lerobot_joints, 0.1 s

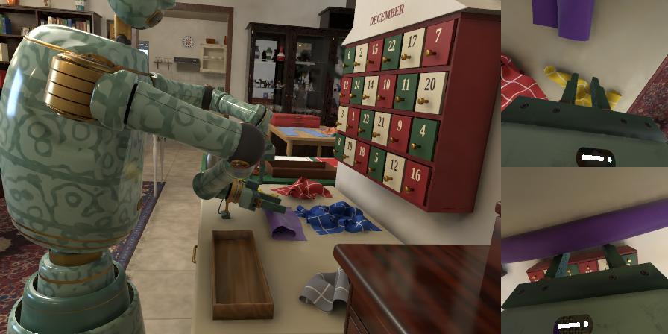R joints 89 -6 -124 95 46 -123 -13, 550 57 796, 96 1 -28, -1 100 0, 60. L joints 98 53 -96 111 112 -97 -2, 504 243 818, 0 -1 -100, -100 1 0, 24. Torso joints 224. Base. Camera 342 -908 1118, 12 97 -21, 99 -11 6
{"right_j1.pos": 88.7, "right_j2.pos": -5.9, "right_j3.pos": -123.6, "right_j4.pos": 95.1, "right_j5.pos": 46.3, "right_j6.pos": -123.2, "right_j7.pos": -13.3, "right_grip.pos": 55, "left_j1.pos": 97.8, "left_j2.pos": 52.6, "left_j3.pos": -95.8, "left_j4.pos": 110.5, "left_j5.pos": 112.3, "left_j6.pos": -96.8, "left_j7.pos": -2.4, "left_grip.pos": 22, "t1.pos": 224.1, "forward.pos": 0.0, "left.pos": 0.0, "turn_left.pos": 0.0}

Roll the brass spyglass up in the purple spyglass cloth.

{"right_j1.pos": 90.5, "right_j2.pos": -6.1, "right_j3.pos": -124.2, "right_j4.pos": 93.1, "right_j5.pos": 46.1, "right_j6.pos": -116.9, "right_j7.pos": -16.3, "right_grip.pos": 55, "left_j1.pos": 97.8, "left_j2.pos": 52.6, "left_j3.pos": -95.8, "left_j4.pos": 110.5, "left_j5.pos": 112.4, "left_j6.pos": -96.9, "left_j7.pos": -2.5, "left_grip.pos": 22, "t1.pos": 223.7, "forward.pos": 0.0, "left.pos": -0.1, "turn_left.pos": 0.0}
